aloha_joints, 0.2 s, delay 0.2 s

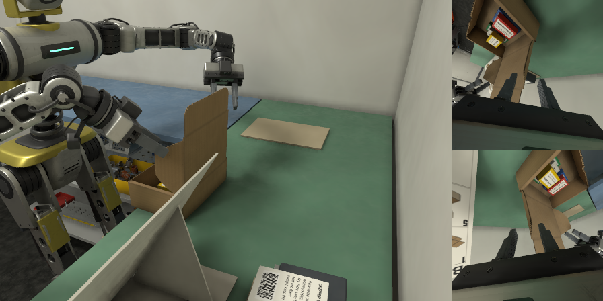R joints 55 48 -44 107 82 -67 -7, 508 -127 218, 39 62 -68, -81 58 7, 44. L joints 81 64 -79 105 103 -50 -16, 508 178 217, 39 -61 -69, 81 59 -7, 44. Torso joints 456. Base. Camera 920 -622 511, -41 80 -44, 89 46 0
[1.422, 1.112, -1.383, 1.839, 1.795, -0.865, -0.285, 0.40, 0.958, 0.843, -0.763, 1.874, 1.429, -1.173, -0.115, 0.40, 0.456, 0.000, 0.000, 0.000]

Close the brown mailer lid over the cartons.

[1.092, 0.917, -0.994, 1.333, 2.246, -1.239, -1.196, 0.40, 0.884, 0.712, -0.615, 1.412, 1.907, -1.328, -0.996, 0.40, 0.456, 0.000, 0.000, 0.000]
